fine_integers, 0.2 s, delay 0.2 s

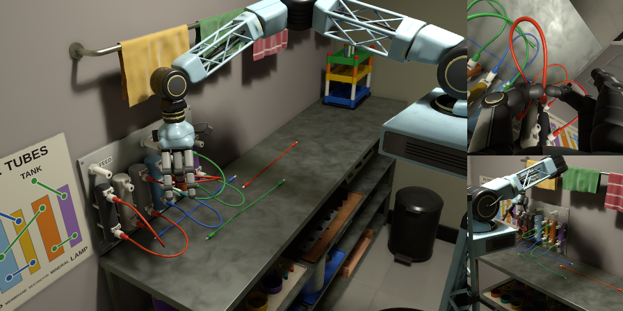R 622 510 247, -9 5 -99, -73 68 10, 0, tips 0 -13 158, 30 95 176, 0 9 160, -30 95 176. Base. Camera -221 1161 867, 62 -64 -46, -73 -68 -4
62163,51007,24666,12231,-28185,-1286,0,0,-1330,15779,3034,9481,17620,0,922,16021,-3034,9504,17583,0,0,0

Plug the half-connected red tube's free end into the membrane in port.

67495,47516,22549,4650,-31336,-2048,49,0,-659,15396,3034,9469,17628,0,-220,15339,-3034,9471,17565,-4,0,3
